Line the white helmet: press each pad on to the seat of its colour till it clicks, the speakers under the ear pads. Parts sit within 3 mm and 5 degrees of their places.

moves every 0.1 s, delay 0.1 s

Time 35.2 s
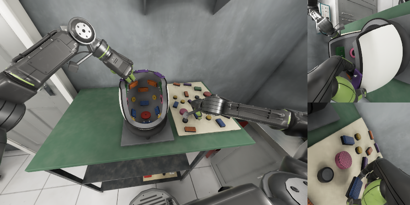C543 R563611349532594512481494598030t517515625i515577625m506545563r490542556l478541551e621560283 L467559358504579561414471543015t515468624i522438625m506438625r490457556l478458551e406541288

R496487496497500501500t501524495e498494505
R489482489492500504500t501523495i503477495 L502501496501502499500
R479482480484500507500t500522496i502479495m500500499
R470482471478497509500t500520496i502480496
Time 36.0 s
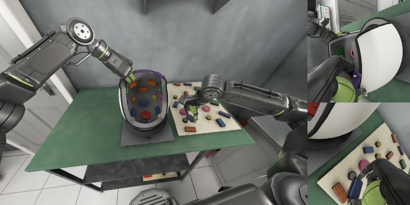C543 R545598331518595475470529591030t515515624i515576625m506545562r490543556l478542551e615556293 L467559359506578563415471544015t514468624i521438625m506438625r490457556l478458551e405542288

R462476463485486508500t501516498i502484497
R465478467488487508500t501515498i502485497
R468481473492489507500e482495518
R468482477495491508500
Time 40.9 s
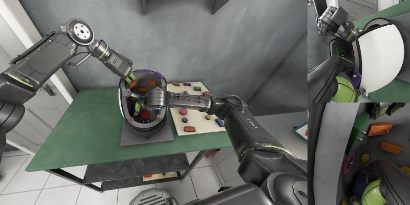C543 R474597342454589497489498599024t515525623i513585622m506545562r490542556l478542551e574571320 L467559359506577563415471543015t513468624i523439625m504438625r490457556l478458551e404542288

hold
hold
hold
R499502498499500500500t504529489i506458492
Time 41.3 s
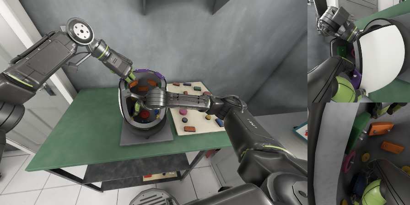C543 R474597342454589497489498599024t515527622i513587622m506545562r490543556l478542551e574571320 L467558359506577563415472543015t513468624i523439625m504438625r490457556l478458551e404542288

R503497499500500500500t501505499i501492501
R502497501t500498500i500501500 L501503498
R500498502t499498499i499505499
R500497504t500492500i500508500m500500502r500499501l500499501
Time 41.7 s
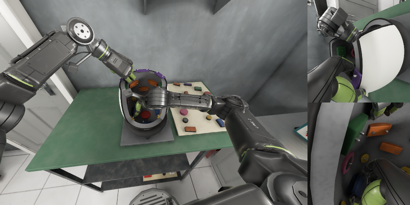C543 R475597342454589497489498599028t515522623i513586623m506545562r490543556l478542551e576571319 L468559358507578563415472544015t513468624i523438625m504438625r490457556l478458551e405542288

R501496505t500487501i501504502m500499506r500500503
R505491503501500500500t500488501i501497502m500498507r500499504l501498505
R509484502503500500500t500498501i501487502m500499510r500498509l501498508
R508473502508502499500t500500501i501484501m500500507
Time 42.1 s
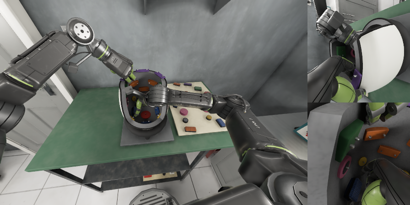C543 R476594344454589498489497599042t515509624i514589624m506543569r490542560l478540554e577570319 L468559358507578563415472544015t513468624i523439625m504438625r490457556l478458551e405542288

R505463504512503499500i501490501e498483504
R503456505514504502500t501515499i502488499m500501500r500499500l500501500e498481504
R505453507514505504500t500502500i500496500m500501500r500499500l500500501e500482503
R507456507513505505500t500503499i500493499e502485501
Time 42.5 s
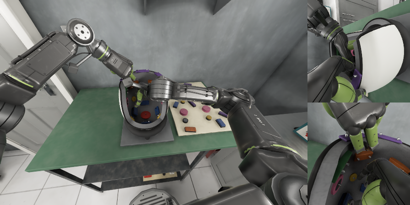C543 R479578347454587516494479598026t515517625i516573625m506544574r490540565l478539559e577563320 L468559358507578563415472544015t513468624i523439625m504438625r490457556l478458551e405542288

R508459507512504507500t502523494i503475493m500500498r500501499l501500499e505488499
R510461507512504508500t500504500i500502500m500500501r500501500l501500500
R513462508512504508500t501513498i501493499m500500499r500501499l500500499
R517464510510506510500t499490502i498516503m500500501r500500501l500500501 L503501497
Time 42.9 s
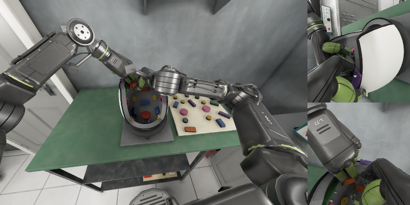C543 R482560351447577535504461592010t516528623i517563623m506544574r490540565l479539559e580557320 L468559358507578563415472544015t513468624i523439625m504438625r490457556l478458551e405542288

R522468513508508512500
R532472519504511516500e521502490
R540476525500515519500e525502488
R545485527497517519500
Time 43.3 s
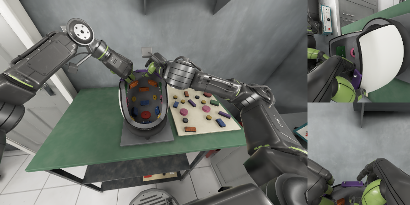C543 R494546360439561550526456586023t515521624i515573625m506544574r490540566l479539560e587557317 L468559358507578563415472544015t513468624i523439625m504439625r490457556l478458551e405542288

R544496527495516516500
R538507522494513510500
R532513517494510505500
R529519515493509500500
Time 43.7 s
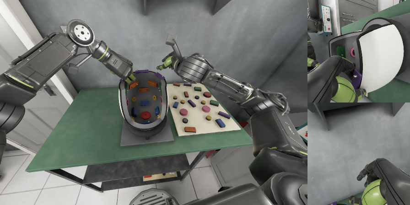C543 R511546371439553559552470580023t515520624i515574625m506544574r490540566l479539560e596560311 L467560358507578563415472544015t513468624i523439625m504439625r490457556l478458551e405542287

R530526515491508497500e513501491
R532535514488507493500
R534542513486506490500
R534547512484505489500
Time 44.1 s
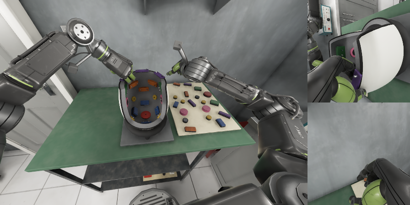C543 R525559378450566556559479578023t515520624i515574625m506544574r490540566l479539560e602561307 L467559358507578563415472544015t513468624i523439625m504439625r490457556l478458551e405542288

R532549510484503488500
R530550508484502488500
R529550507483502488500e502504498
R528549505483501489500e499504500
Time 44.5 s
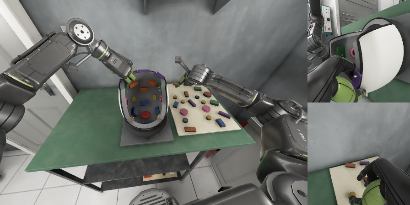C543 R540583383465585539560489579023t515520624i515574625m506544574r490540566l479539560e605564303 L467559358507578563415472544015t513468624i523439625m504439625r490457556l478458551e405542288

R525544503486500491500e498504501
R520538501488500492500
R515530500491500494500
R508522500495500497500
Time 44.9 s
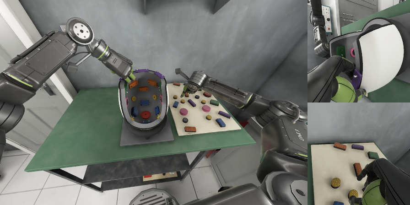C543 R550602384477595520559498581023t515520624i515574625m506544574r490540566l479539560e605565303 L467559358507578563415472544015t513469624i523439625m504439625r490457556l478458551e405542287

R503516499
R500507498
R500501498
hold
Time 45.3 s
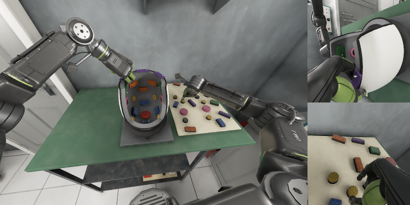C543 R552608384479596517559499581023t515520624i515574625m506544574r490540566l479539560e605567303 L467559358507578563415472544015t513468624i523439625m504439625r490457556l478458551e405542287

hold
R499506500
R499512501500500499500
R499513500
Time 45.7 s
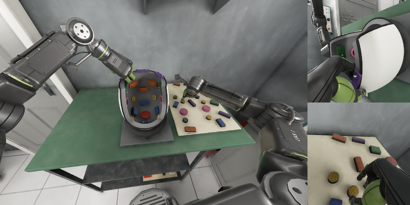C543 R552610384479596517559499581023t515520624i515574625m506544574r490540566l479539560e605568303 L467559358507578563415472544015t513468624i523439625m504439625r490457556l478458551e405542288

R499510499t500501500
R500508498t501510499i501492499m500500499r500500499l500500499
R500505499t500505500i499497500m500500501r500500501l501500500
Ri499497501 Li496526488
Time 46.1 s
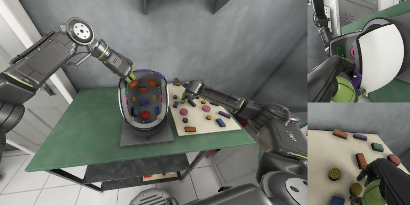C543 R552615384480596517559499581017t515525624i516570625m506544573r490540565l479539559e604570303 L467559358507578563415472544015t513468624i523439625m504439625r490457556l478458551e405542287

Rt500499501i499498501m500500501r500500501
Rt500497500i500496500
Rt501508499i502490498r500500499
Rt503531489i505470488m500500497r500500497l500500498
